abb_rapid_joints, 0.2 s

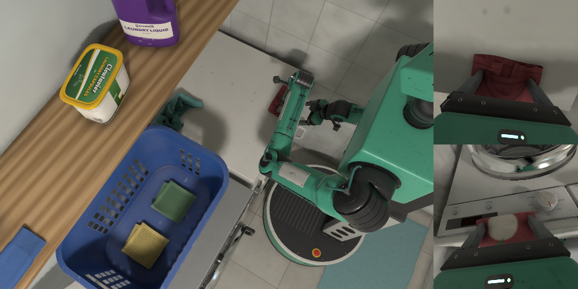R joints -41 2 -7 124 -12 -43 12, 323 -219 -16, 66 -1 -75, 2 100 -1, 98. L joints 38 -11 -81 77 24 -91 -99, 419 -218 20, 21 -2 -98, -1 -100 1, 102. Torso joints 808. Base. Camera 293 577 1403, 19 -31 -93, -87 -49 -2
T_ROB_R: MoveAbsJ [-41.0,2.2,-7.3,124.3,-11.6,-42.5,12.2], vmax, fine, tool0;
T_ROB_R: g_MoveTo 98.2;
T_ROB_L: MoveAbsJ [38.1,-11.4,-81.3,77.1,23.8,-91.3,-98.6], vmax, fine, tool0;
T_ROB_L: g_MoveTo 101.6;
Set_torso [808.2];
Set_base [0.0,0.0,0.0];

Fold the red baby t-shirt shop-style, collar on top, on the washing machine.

T_ROB_R: MoveAbsJ [-40.9,1.5,-7.2,124.2,-12.5,-42.4,12.2], vmax, fine, tool0;
T_ROB_R: g_MoveTo 98.3;
T_ROB_L: MoveAbsJ [38.0,-11.5,-81.5,76.5,23.9,-91.3,-98.8], vmax, fine, tool0;
Set_base [0.0,0.2,0.0];
